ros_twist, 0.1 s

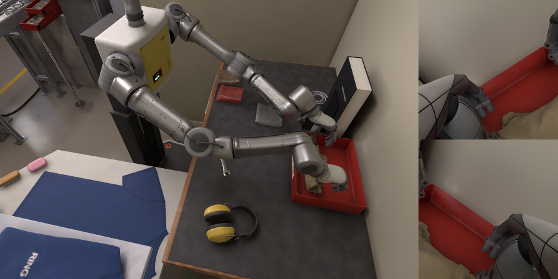R 916 -218 1010, 11 12 -99, 96 23 14, 30, tips 15 28 134, 25 74 135, 6 73 135, -11 74 131. L 877 -24 1010, 15 -10 -98, -98 -11 -14, 34, tips 15 -26 134, 25 -76 135, 6 -76 135, -11 -76 131. Base. Camera 667 -777 1820, -23 58 -78, 93 36 -1

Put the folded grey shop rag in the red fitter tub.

right_twist: {linear: {x: 0.001, y: -0.001, z: 0.049}, angular: {x: 0.01, y: 0.10, z: 0.00}}
right_gripper: {position: 0.030}
right_thumb: {thumb_x: 0.000, thumb_y: 0.000, thumb_z: 0.000}
right_index: {index_x: 0.000, index_y: 0.000, index_z: 0.000}
right_middle: {middle_x: 0.000, middle_y: 0.000, middle_z: 0.000}
right_ring: {ring_x: 0.000, ring_y: 0.000, ring_z: 0.000}
left_twist: {linear: {x: -0.008, y: 0.001, z: 0.050}, angular: {x: 0.00, y: 0.00, z: 0.00}}
left_gripper: {position: 0.033}
left_thumb: {thumb_x: 0.000, thumb_y: 0.000, thumb_z: 0.000}
left_index: {index_x: 0.000, index_y: 0.000, index_z: 0.000}
left_middle: {middle_x: 0.000, middle_y: 0.000, middle_z: 0.000}
left_ring: {ring_x: 0.000, ring_y: 0.000, ring_z: 0.000}
cmd_vel: {linear: {x: 0.000, y: 0.000}, angular: {z: 0.00}}
